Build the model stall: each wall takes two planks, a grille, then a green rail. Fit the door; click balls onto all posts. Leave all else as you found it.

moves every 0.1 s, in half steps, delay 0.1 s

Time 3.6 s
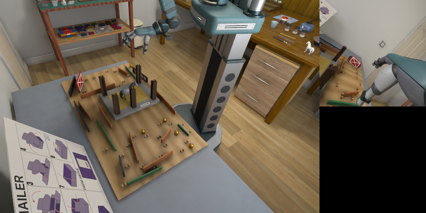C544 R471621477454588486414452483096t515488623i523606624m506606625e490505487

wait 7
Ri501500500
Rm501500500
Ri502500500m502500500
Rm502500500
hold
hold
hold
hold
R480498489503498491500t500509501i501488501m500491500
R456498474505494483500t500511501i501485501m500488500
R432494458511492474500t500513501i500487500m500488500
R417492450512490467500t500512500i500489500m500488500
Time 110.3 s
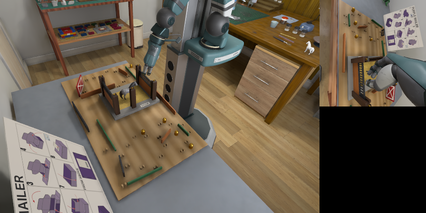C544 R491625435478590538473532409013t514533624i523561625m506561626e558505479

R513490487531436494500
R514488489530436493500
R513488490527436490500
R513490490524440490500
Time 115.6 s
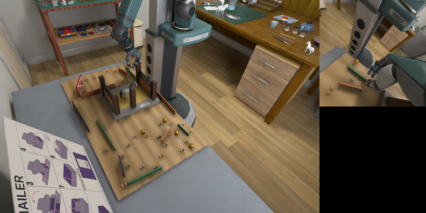C544 R465650478475597495581523554013t514533624i523561625m506561626e497525501

R489534511
R496532507500502500500
R500528503
R500524500
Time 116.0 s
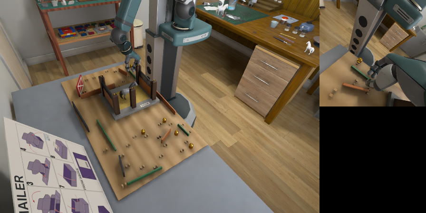C544 R464657480476597495581523553013t514533624i523561625m506561626e492529499

R500514500
hold
Rt501504500i500495500m500496500
Rm500496500
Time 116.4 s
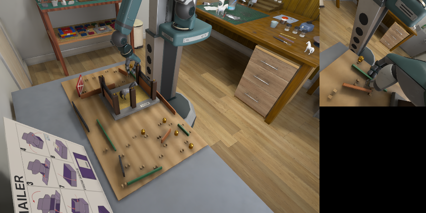C544 R464660480476597495582523553012t514533624i523561625m506560625e492530499

Rt501504500i500495500m500496500
Rt500504500i500495500m500495500
Ri500495500
Rt500501500i500499500m500500499
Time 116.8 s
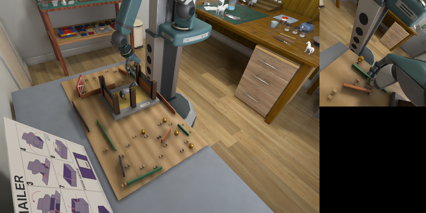C544 R464660480476597495582523553004t515537624i524556626m506556625e492530499

Rt501507497i499498498m500498498
Rt501513495i499496497m500496497
Rt501514495i499494497m499494498
Rt501512496i499493498
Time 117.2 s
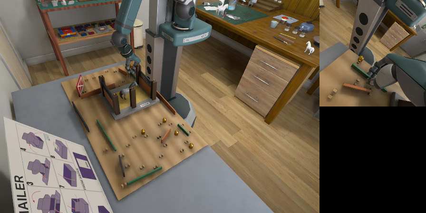C544 R464660480476597495582523553002t515538624i524555625m507555625e492530499

Rm499494497
hold
hold
R499474499t502517493i498491496m500492496
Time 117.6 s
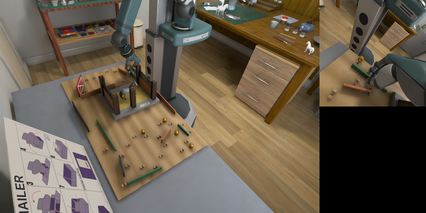C544 R464660480476597495582523553001t515538624i524554625m506555625e492530499

R497446497500504503500t502518493
R491432489500522514500t502519493i497490496m499491496
R486434478502540524500
R481442468500552528500
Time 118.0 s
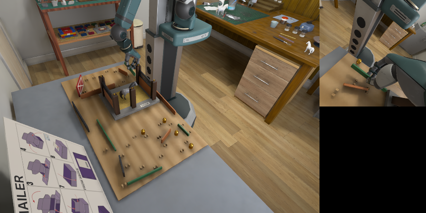C544 R462651479472596496584527548000t515539624i524554625m507555625e496525502

R477450463499560530500
R474454463496564530500
R473456465493564527500
R473456465492566526500
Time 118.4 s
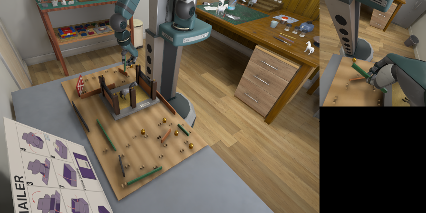C544 R457640472454588512588545511000t515539624i523555625m505554625e501520505

R473456465489566523500
R471458466487566521500
R471458466485566519500
R473458468485566516500
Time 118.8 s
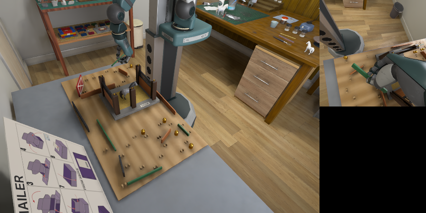C544 R451630466449581530574559468000t515539624i523555625m505554625e504518507

R476460471485562513500
R480468478487548510500
R484478485490534507500
R491488492494518503500
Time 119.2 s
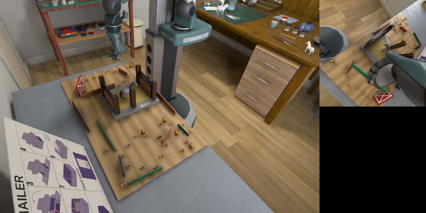C544 R446622460457580542548559435000t515539624i523555625m505554625e505516509

hold
hold
hold
B504500500
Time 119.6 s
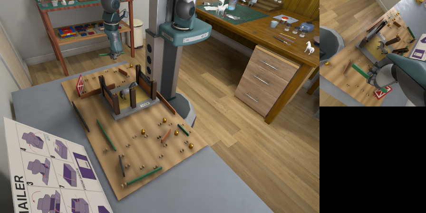C544 R445621459460581543541558430000t515539624i523555625m505554625e505516509

B516500500
B532500500
B546500500
B554500500
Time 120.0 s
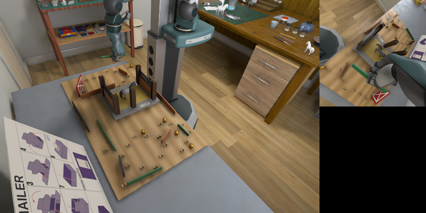C544 R452621450459581543542558430000t515539624i523555625m505554625e512516499

B556500500
B551500500
B540500500
B524500499
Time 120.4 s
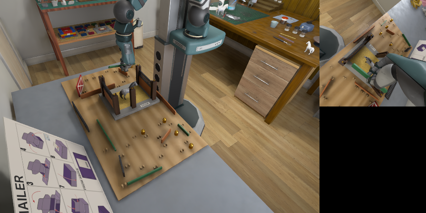C544 R464621432459580543541559430000t515539624i523555625m505554625e524516482

hold
hold
hold
hold
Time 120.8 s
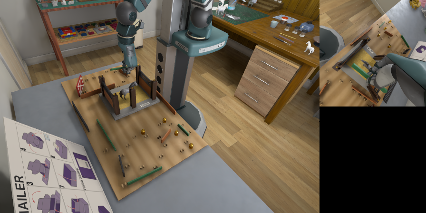C544 R465621431460581543541558430000t515539624i523555625m505554625e525516480

Rt501517493
R500500500
hold
hold
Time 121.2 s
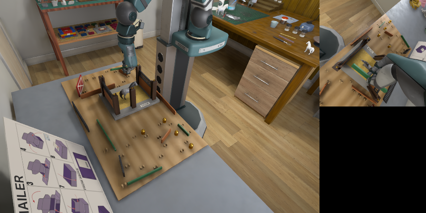C544 R465621431460581543541558430000t515539624i523555625m505554625e525516481

R496486496496510501500
R490474490492524503500
R483478480485540507500
R477490472479554507500
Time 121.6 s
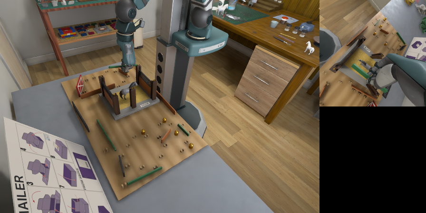C544 R464617430463582545532556424000t515539624i523554625m505554625e526516481

R471498469473562507500
R471500469472564506500
R473500471468564505500
R474500472466564503500
